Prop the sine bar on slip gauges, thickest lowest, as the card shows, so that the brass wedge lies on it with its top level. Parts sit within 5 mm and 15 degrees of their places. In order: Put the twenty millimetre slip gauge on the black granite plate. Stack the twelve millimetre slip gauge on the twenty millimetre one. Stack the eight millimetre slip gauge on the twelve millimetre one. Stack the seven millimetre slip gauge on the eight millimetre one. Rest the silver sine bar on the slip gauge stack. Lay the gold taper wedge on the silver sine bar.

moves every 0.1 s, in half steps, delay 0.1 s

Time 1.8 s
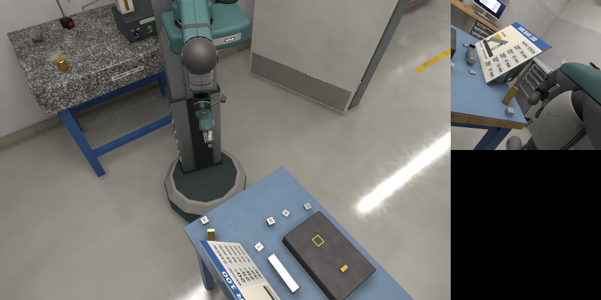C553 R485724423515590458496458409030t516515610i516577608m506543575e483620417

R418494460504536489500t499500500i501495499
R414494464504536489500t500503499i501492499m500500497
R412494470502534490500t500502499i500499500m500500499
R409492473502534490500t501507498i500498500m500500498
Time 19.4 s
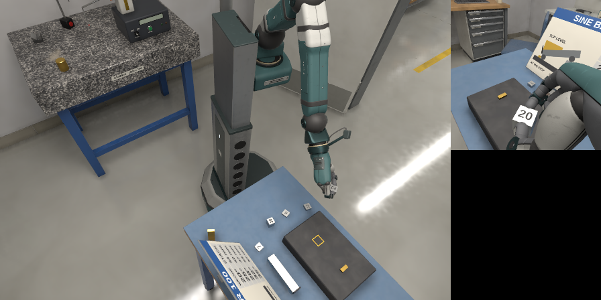C553 R588710366552582475457499410010t517529607i518564608m506545563e558599457

R499500498 B565495423
B566495422
B565495423
B563495425
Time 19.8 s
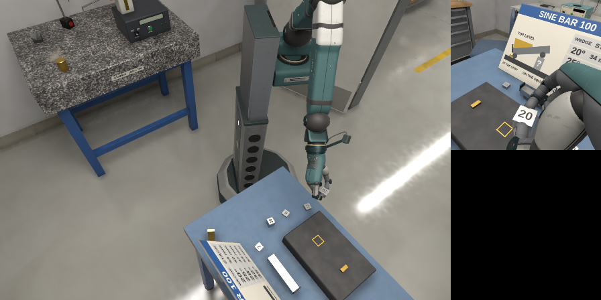C553 R580710363544582464437499422010t517529607i518564608m506545563e572599459

B559496430
B555496438
B549497444
R500500500 B541497453
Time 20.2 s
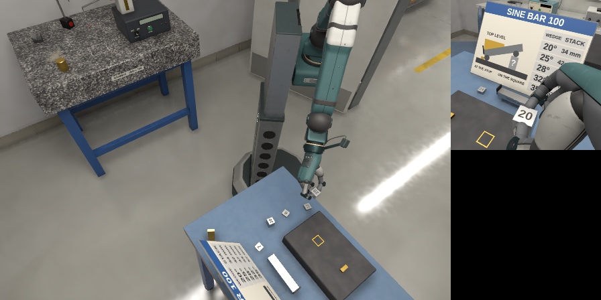C553 R573710362536582455422499437010t517529607i518564608m506545563e586599458

B532498463
B523499474
B514499486
R501498502
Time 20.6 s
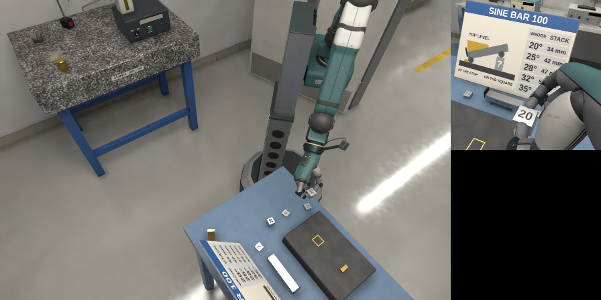C553 R570710362531582452416499445010t517529607i518564608m506545563e594599456

hold
hold
hold
R502500499
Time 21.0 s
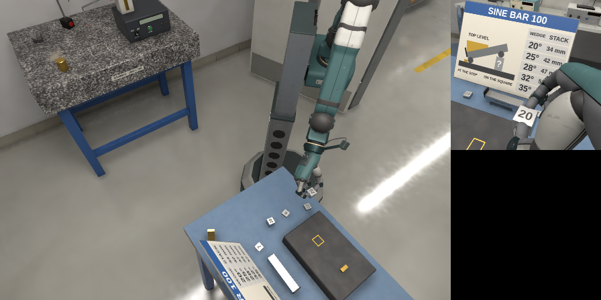C553 R570710362531582452416500445010t517529607i518564608m506545563e595599456

hold
hold
hold
hold
R505518482498498501500
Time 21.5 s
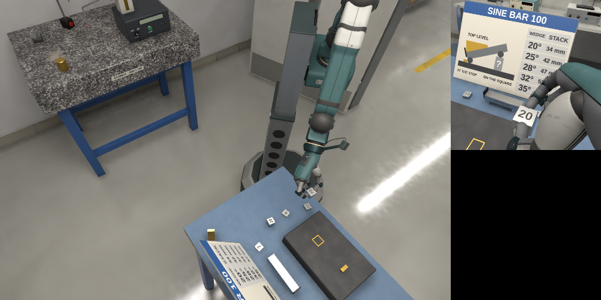C553 R570710362531582452416500445010t517529607i518564608m506545563e594599456

R509538463
R515558447496496500500
R520568443494496501500
R524574445494494501500
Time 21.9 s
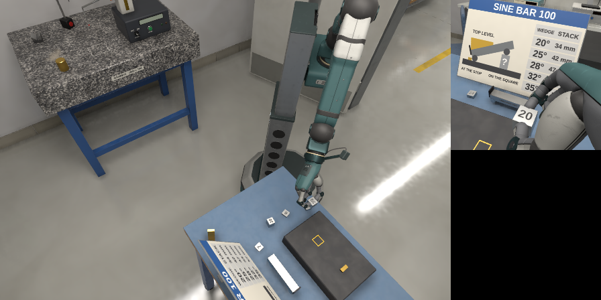C553 R572718355532581451417499444010t517529607i518564608m506545563e594606449

R525578449494494501500
R528582455494494501500
R530582460493496499500
R528574470493496499500
